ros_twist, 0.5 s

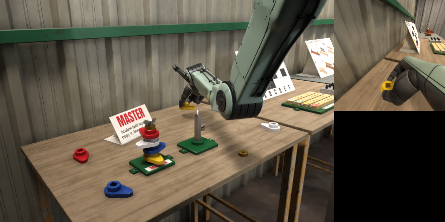R 817 -195 71, 57 20 -79, 37 -93 3, 18, tips 19 31 148, 20 81 150, 8 54 76, -14 52 68. Base. Camera -238 414 427, 86 -42 -31, -44 -90 -3

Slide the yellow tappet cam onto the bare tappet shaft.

twist: {linear: {x: -0.183, y: 0.063, z: 0.103}, angular: {x: 0.00, y: 0.00, z: -0.28}}
gripper: {position: 0.003}
thumb: {thumb_x: 0.002, thumb_y: 0.011, thumb_z: -0.003}
index: {index_x: 0.002, index_y: -0.011, index_z: -0.004}
middle: {middle_x: 0.000, middle_y: 0.000, middle_z: 0.000}
ring: {ring_x: 0.000, ring_y: 0.000, ring_z: 0.000}
cmd_vel: {linear: {x: 0.000, y: 0.000}, angular: {z: 0.000}}
